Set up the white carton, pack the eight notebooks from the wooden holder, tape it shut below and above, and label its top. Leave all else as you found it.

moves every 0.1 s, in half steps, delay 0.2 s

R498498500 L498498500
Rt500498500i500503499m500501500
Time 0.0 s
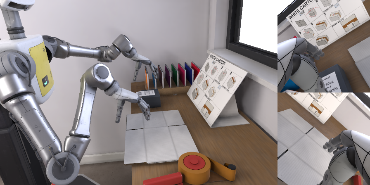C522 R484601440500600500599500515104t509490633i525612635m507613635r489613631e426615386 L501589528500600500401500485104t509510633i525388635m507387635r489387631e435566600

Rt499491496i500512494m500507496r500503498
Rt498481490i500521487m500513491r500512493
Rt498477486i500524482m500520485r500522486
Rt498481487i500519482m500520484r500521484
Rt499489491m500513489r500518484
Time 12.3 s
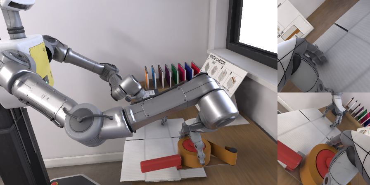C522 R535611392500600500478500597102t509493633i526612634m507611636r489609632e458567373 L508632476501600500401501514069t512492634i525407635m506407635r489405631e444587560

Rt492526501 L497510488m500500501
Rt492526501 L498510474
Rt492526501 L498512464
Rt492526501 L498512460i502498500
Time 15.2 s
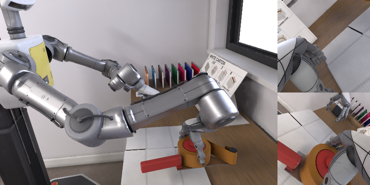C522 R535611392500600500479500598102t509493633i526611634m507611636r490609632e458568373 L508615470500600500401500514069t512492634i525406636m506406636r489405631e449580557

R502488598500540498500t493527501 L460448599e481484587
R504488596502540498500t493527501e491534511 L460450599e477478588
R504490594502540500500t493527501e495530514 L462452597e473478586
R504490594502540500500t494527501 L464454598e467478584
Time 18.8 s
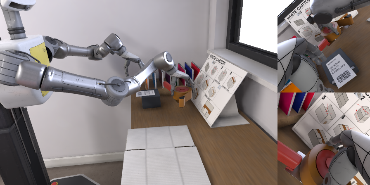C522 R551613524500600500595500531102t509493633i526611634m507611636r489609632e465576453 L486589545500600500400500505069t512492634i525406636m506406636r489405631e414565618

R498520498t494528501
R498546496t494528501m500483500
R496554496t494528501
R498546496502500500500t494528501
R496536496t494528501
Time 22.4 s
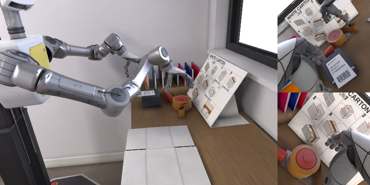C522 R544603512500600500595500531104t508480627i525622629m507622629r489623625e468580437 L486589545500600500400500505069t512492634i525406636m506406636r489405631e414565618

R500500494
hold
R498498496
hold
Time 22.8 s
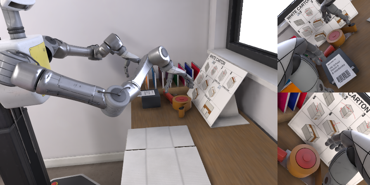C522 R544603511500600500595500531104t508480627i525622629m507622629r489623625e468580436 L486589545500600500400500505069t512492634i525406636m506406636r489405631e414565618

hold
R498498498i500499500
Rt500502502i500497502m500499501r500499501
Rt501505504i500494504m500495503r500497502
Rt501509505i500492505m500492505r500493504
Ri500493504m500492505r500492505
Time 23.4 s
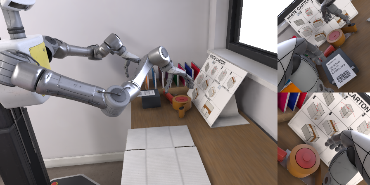C522 R544603511500600500595500531104t508482629i525620631m507621631r489622626e468580436 L486589545500600500400500505069t512492634i525406636m506406636r489405631e414565618

Rm500495503r500493504
hold
hold
hold
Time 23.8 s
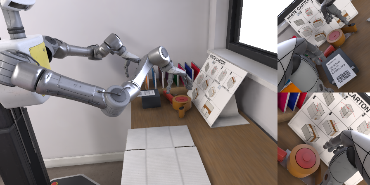C522 R544603511500600500595500531104t509490633i525613635m507613636r489613631e468580436 L486589545500600500400500505069t512492634i525406636m506406636r489405631e414565618

R498494498 L498494498
R498480498e502478504 L498480498e504482498
R498462498e500462504 L498462498e504464498
R498450496e500452504 L498452496e504456498
R496454496e500454504 L496454496e504458498
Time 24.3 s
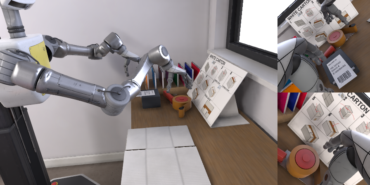C522 R544599511500600500595500531104t509490633i525613635m507613636r489613631e468576436 L486585545500600500400500505069t512492634i525406636m506406636r489405631e414561618

R498464498e500460504 L498464496e502464498
R500480498e500476504 L500480498
hold
hold
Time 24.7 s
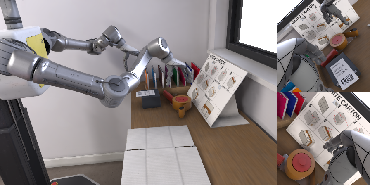C522 R544592511500600500595500531104t509490633i525613635m507613636r489613631e468569436 L486578545500600500400500505069t512492634i525406636m506406636r489405631e414554618

hold
hold
hold
B496496496
B486488489
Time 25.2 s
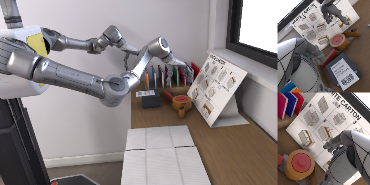C522 R544592511500600500595500531104t509490633i525613635m507613636r489613631e468569436 L486578545500600500400500505069t512492634i525406636m506406636r489405631e414554618

B474479480
B465471472
R489492489 B458465466
B454462463
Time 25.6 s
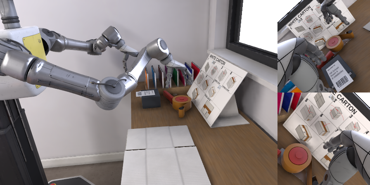C522 R540593497500600500596500527104t509490633i525613635m507613636r489613631e457569420 L483579533500600499400500509069t512492634i525406636m506406636r489405631e413554605

B453462462
B457465465
B464470470
B473478478
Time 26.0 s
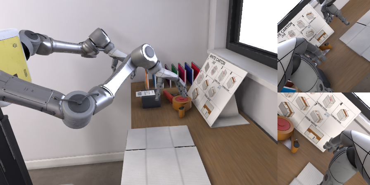C522 R523592457500600500599500517104t509490633i525613635m507613636r489613631e433569392 L470578499500600500402500520069t512492634i525406636m506406636r489405631e409554580

L502502504 B484487487
hold
hold
hold
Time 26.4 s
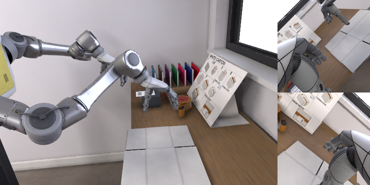C522 R512592438500600501599499511104t509490633i525613635m507613636r489613631e423569381 L462578483501600500403500525069t512492634i525406636m506406636r489405631e407554570

hold
hold
hold
hold
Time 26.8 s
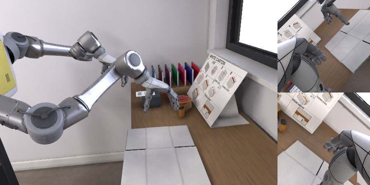C522 R513592440500600500599500511104t509490633i525613635m507613636r489613631e423569381 L463578485500600500403500525069t512492634i525406636m506406636r489405631e407554571

hold
hold
hold
hold
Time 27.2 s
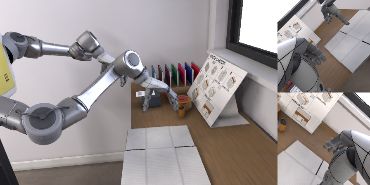C522 R513592440500600500599500511104t509490633i525613635m507613636r489613631e423569382 L463578484500600500403500525069t512492634i525406636m506406636r489405631e407554571

Lt501492502i500492499m500497500
Lt505467501i501475495m500481501r499490500
Lt511439492i503457483m499452493r498476498
Lt515421472i503453474m499445484r495455486
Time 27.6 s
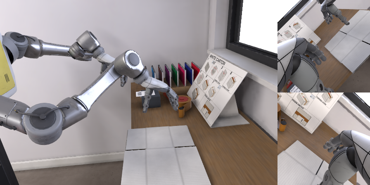C522 R513592439500600500599500511104t509490633i525613635m507613636r489613631e423569381 L463578484500600500403500525069t512487635i525401635m506404636r489405631e407554571

Lt514434464i502472481m498458479r494453477
Lt508464474i501488490m499481486r495467479
Lt503488489i500495494m499492493r497487489
Lt500499499i501500500m500505504
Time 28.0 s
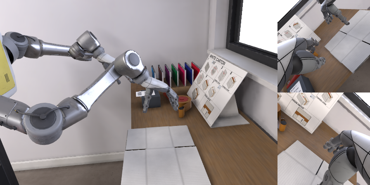C522 R513592439500600500599500511104t509490633i525613635m507613636r489613631e423569381 L463578484500600500403500525038t529402608i528351611m505344619r483353614e407554571

Lt499504502i502511510m500547521r501523516
Lt498509501i503520516m501601502r505581518
Lt498514500i502523516m501603451r508609477
Lt498512499i501516510m501560434r506580439
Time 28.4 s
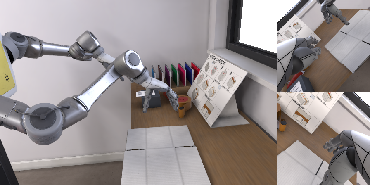C522 R513592439500600500599500511104t509490633i525613635m507613636r489613631e423569381 L463578484500600500403500525018t530399604i530356615m505373634r482362620e407554571

Lt499510499r503530444
Lt500503498i499508504m500500487
Lt500502500m500500495r500500493
Lt500502501m500500497r500499495
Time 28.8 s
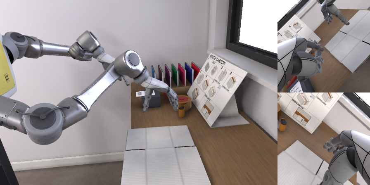C522 R513592439500600500599500511104t509490633i525613635m507613636r489613631e423569381 L463578484500600500403500525000t528412602i532376629m506457573r489461569e407554571

R499502486
R505510454502504500500 Lm500500498
R510522409502510500500e490506440
R514534363502514500500e484504407
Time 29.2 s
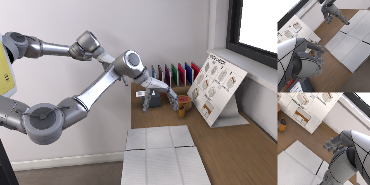C522 R514593436500600500599500510104t509490633i525613635m507613636r489613631e422570379 L463578484500600500403500525000t527414602i531381631m505457571r489460563e407554571

R509542325502518500500e473504383
R500546302502520500500e458504372
R487542296500520500500e448500371 Lt500501500
R474534305500518500500e444492379
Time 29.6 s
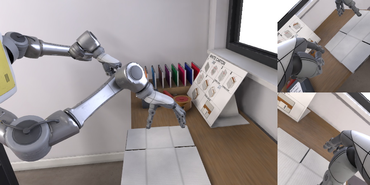C522 R516601407500600501600500500104t509490633i525613635m507613636r489613631e416571355 L463578484500600500403500525000t527414602i531381631m505457570r489460563e407554571

R467528330498516502500e443488395
R469518364498512502500e453484421
R474512407498508500500e467488448
R485502453
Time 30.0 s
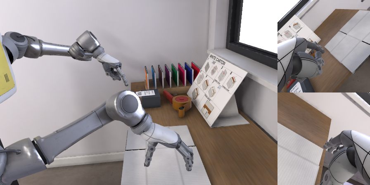C522 R511608369500600501599500488104t509490633i525613635m507613636r489613631e404570332 L463578484500600500403500525000t527414601i531381631m505457570r489460563e407554571

R493500486498502500500
hold
hold
hold
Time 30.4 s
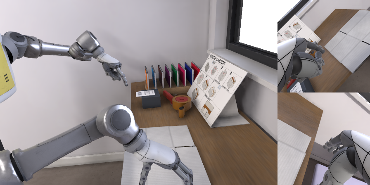C522 R508609360500600500599500485104t509490633i525613635m507613636r489613631e401569329 L463578484500600500403500525000t527414601i531381631m505457570r489460563e407554571

hold
hold
R498498502
R498498504
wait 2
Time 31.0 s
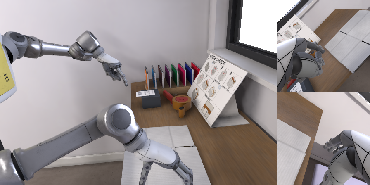C522 R508609360500600500599500485104t509490633i525613635m507613636r489613631e401569329 L463578484500600500403500525000t527414601i531381631m505457570r489460563e407554571

hold
L500498500
L508500496498500498500e505514488
L523500489496500494500e507536478
L539504482496498492500e512556461
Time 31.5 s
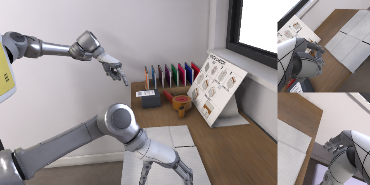C522 R508609360500600500599500485104t509490633i525613635m507613636r489613631e401569329 L464578484501600499403501525000t527414601i531381631m505457570r489460563e407555570

L553510477493496490500e513576443
L563520476491492491500e508594427
L567534482492488493500e499606414
R498496500 L564548490494486496500e488610403
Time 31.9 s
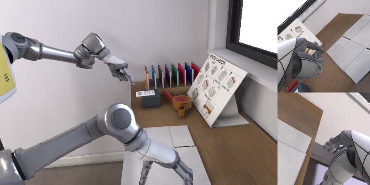C522 R509609360500600500599500485104t509490633i525613635m507613636r489613631e401569329 L477581478507600494403508521000t527414601i531381631m505457570r489460563e409569559

L554564499494484500500e478608397
L540578504496482504500e469598396
L526586504500482508500e466586400
L512584505503484510500e464568410
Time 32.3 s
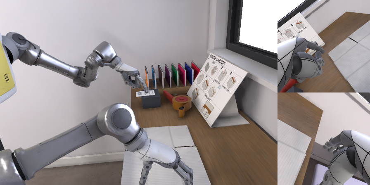C522 R509609360500600500599500485104t509490633i525613635m507613636r489613631e401569329 L487593478505599490401506511000t527414601i531381631m505457570r489460563e405591539

L502574504503488510500e467552428
L496554502502492506500e477534449
L494528502502496504500e488518473
hold
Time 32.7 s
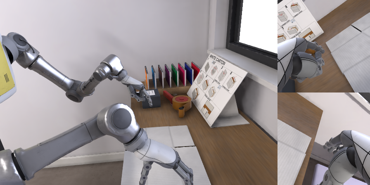C522 R509609360500600500599500485104t509490633i525613635m507613636r489613631e401569329 L488608478499600491400499503000t527414601i531381631m505457570r489460563e399602524

L498500502
hold
hold
R500522504t501505501i500495501m500497500r500497500 L498522504500498498500
R500544506t501508501i500492501m500494500r500494500 L500548506
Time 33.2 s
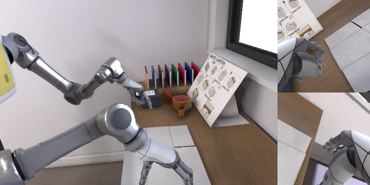C522 R509609360500600500599500485104t509490633i525613635m507613636r489613631e401569329 L488610479498600491400498502000t527414601i531381631m505457570r489460563e398603523

R500556508t502510501i500490501m500491500r500491500 L500562506
R502554508502500500500t501506500i500495500m500490500r500490500 L500560504
R502552506i500497500m500495500r500496500 L500556504
R502548506t500503500i500497500m500496500r500496500 L500552504
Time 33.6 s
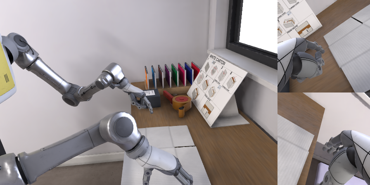C522 R509620361500600500599500485086t510500634i525602636m507603635r489603631e401573332 L489621479498600491400498501000t527414601i531381631m505457570r489460563e393606523

R500544506 L500546502500498498500
R500538506t500508500i500498500m500497499 L498542502
R498532506t500499500i500501500m500499500 L498534500
R496522506t500501500i500500499m500499500 L498524498
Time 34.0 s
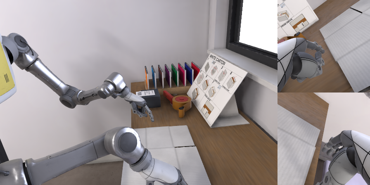C522 R510630362500600501599500485079t511504634i525599636m507599635r489600631e401578336 L489632480499600492400499500000t527414601i531381631m505457570r489460563e389609523

R497510514t500498499 L497512490
R499502524i500499500 L497502486
R500498526t500499500e511496513 L499498488
R497496522 L500498496498500500500i501500500
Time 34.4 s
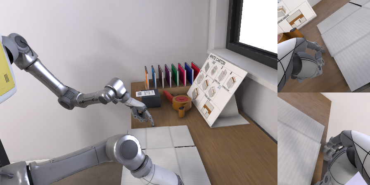C522 R510633364500600501599500485078t511504634i525599635m507598635r489599631e401580338 L489635478499600491400499500000t527414601i531381631m505457570r489460563e388609521

R497494514m500501500 L500498502492500500500
R497494512 L498500504484502503500
R499488510 L498500504472502506500
R499482510 L498502504464502506500i504501500
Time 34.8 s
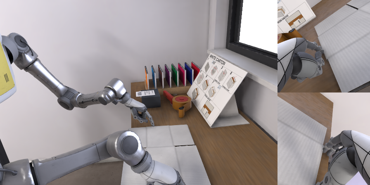C522 R510633367500600500599500485079t511503634i524599636m507599635r489599631e402579339 L489635478499599488400499500000t527414601i529381631m505457570r489460563e388609521

R499482510i501500500 L498502504462504506500
R499484510 L498504504460506506500
R499486514i502500499 L498504504460506506500
R499488518 L498506502462506506500i506502501
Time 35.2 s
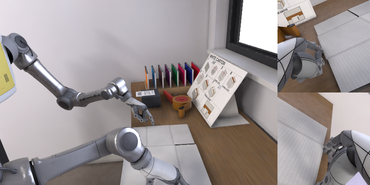C522 R510630368500600500599500485079t511503634i524599636m507599635r489599631e402578338 L489635478495593465400495501000t527414601i527380630m505457570r489460563e385610524

R499490522 L498504498472506504500i506503501
R500488526 L498504494482506503500
R498486528i503499500 Li507505502
R498486528t500499500i503499501 Li509507503
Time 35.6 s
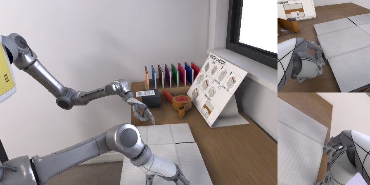C522 R510629370500600500599500485079t511504634i524599635m507599635r489599631e403578339 L490636479492583445400493503000t527414601i526378630m505457570r489460563e383611526

R499490524t500499499i504499501 Li510508503
Li511509503
Ri504498500 Li512510503
Ri505498500 Li512511504
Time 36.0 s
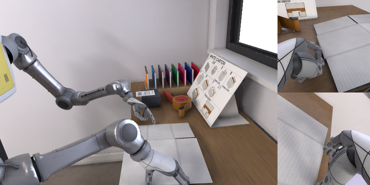C522 R510627371500600500599500484080t511503634i523599635m507599635r489599631e403577339 L490635480493582443400493502000t527414601i525376629m505457570r489460563e383611526

R497496518 Li513512504
R497492516i505499501 Li513513504
R499484514t500500501 Li514514504
R499476512 Li514515504
R497470512i505498500 Li513515504
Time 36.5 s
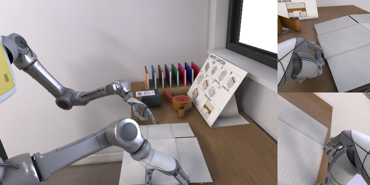C522 R510626371500600500599500484080t511503633i524599635m507599635r489599631e403577339 L490636480493582443400493501000t527414601i526378630m505457570r489460563e383611526

R497466514 Li514514503
R497464518i503500500m500499500 Li513512502
R498464526t500505500i500498500m500498500
R498464530t500510500i499496500m500497500
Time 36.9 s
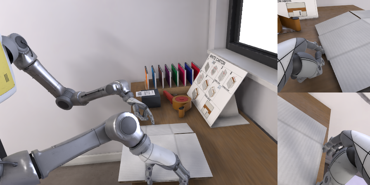C522 R510619372500600500599500484080t511503634i526599635m507599635r489599631e404575338 L490636480493582443400493501000t527414601i531385632m505457570r489460563e383611526

R498462536t500510500i499495500 Li511506501
R498462538t500507500m500499500 Li510505501
R499462544t500504500i500497500m500501500 Li510504501
R499460548t500502500i501498500 L497500484498510500500i510503500
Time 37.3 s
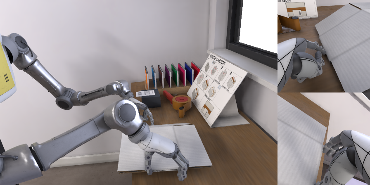C522 R510611375500600500599500486075t511506634i524598635m506596635r489599631e407572338 L490636480493582443400492502000t527414601i533387633m505457570r489460563e383611526

R500458560t500502500i501499500e528484528 Li509503500
R498458570t500501500m500501500e532484534 L497500484496510500500
R497464582i501500500e533490546 Li509501500
R498474590e534494556 L497500484i509501499
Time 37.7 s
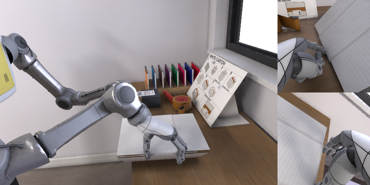C522 R510601384500600500599500486077t511504634i524597635m507597635r489599631e412568342 L490636480493582443400492502000t527414601i533386633m505457570r489460563e383611526

R500482594t500501500 Li508501499
R498482594 L498496496498506500500i503499499
R496490594t500499500i500501500r500499500 L496494500i501497499
R496500590t500498500m500501500r499500500 L496494502i499496499
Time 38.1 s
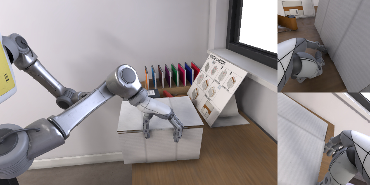C522 R511596402500600501599500485077t511505634i524597635m507598635r489599631e418567354 L490637478490581442400492505000t527414601i539387632m505457570r489460563e384611526

R497508582 L498496502498502498500i499496499
R496514572 L498498502i499496499
R498518564i501501500e511498549 L498498502
R497520556 L498496502i500497499
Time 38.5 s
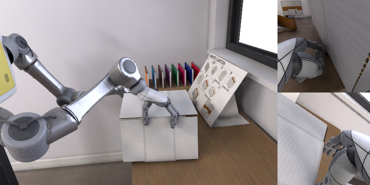C522 R511596420500600500599500485078t511504634i524598635m507598635r488599631e422567367 L489636479490580441401492506000t527414601i536383632m505457570r489460563e384611527

R497522546t500499501i501501501 L498496502498502500500
R496520536 L498498502
R497510520 Li500498499
Li499498499
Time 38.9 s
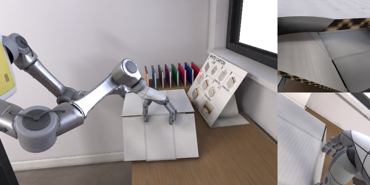C522 R511601432500600500599500485080t511503634i525600636m507599635r488599631e423568374 L489636480489579440401491507000t527414601i534381631m505457570r489460563e384610527

R498498500i501499500
Lt500501501i498499499
R498496492500500500500t500500499 Li499500500
R500482460i500499499 Li499500500
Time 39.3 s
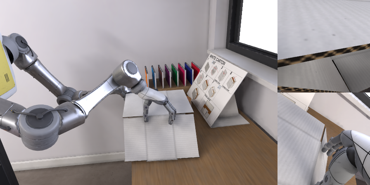C522 R511602434500600500599500485080t511503635i525600636m507599635r488599631e423568375 L489636480489579440401491507000t527414601i533380630m505457570r489460563e384610528

R501470424i500498499 L500496498502500500500i499501500
R502468402 Li499501500
R500474396i499500500e487488427 L500496498502500500500
R500484396 L498496500
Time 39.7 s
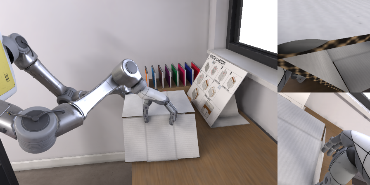C522 R511598424500600500599500485079t511503634i525598635m507599635r488599631e422567366 L490636480489579440401492507000t527415601i531381630m505457570r489460563e384610527

R498492398 L498494500502500498500
R498504398i500501500 L496492502
R496510398 L496490504502498500500i500501501
R490516402 L492484506504498500500
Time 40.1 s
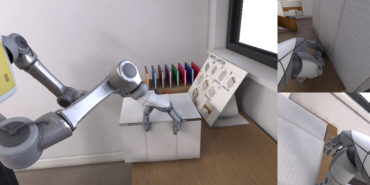C522 R512595402500600500599500485079t511503634i524598635m507599635r488599631e417567350 L490635480490580441401492507000t527415601i531381630m505457570r489460563e384610528

R478518409 L487476511504500500500
R455516419e454508433 L475464518506500500500
R438512434 L469452524508500500500
R453504461 L466444528508500500500
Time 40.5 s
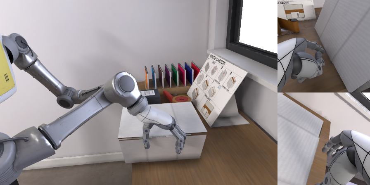C522 R509599382500600501599500485080t511503634i525599635m507599635r488599631e408569337 L488632482490582443400492506000t527415601i531382631m505457570r489460563e382610530

R481500487 L464442530508500500500
Rr501500500 L466446530508500500500
L468450530506500500500
L479466517
